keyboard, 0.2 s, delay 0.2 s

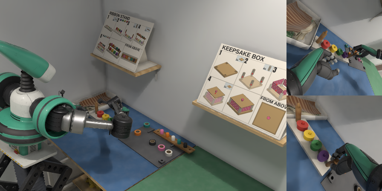R -136 1075 1673, -2 100 1, 38 0 92, 10, tips 12 32 123, 22 53 124, 3 61 124, -10 43 56, -22 41 51. L -364 1074 1731, 71 24 -66, -61 -26 -75, 22, tips 15 -28 124, 21 -66 126, 4 -66 125, -13 -66 122, -27 -68 109. Base. Camera 1165, 0 47 88, 100 -1 0

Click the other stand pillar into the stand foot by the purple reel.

R> a1 f1 x9
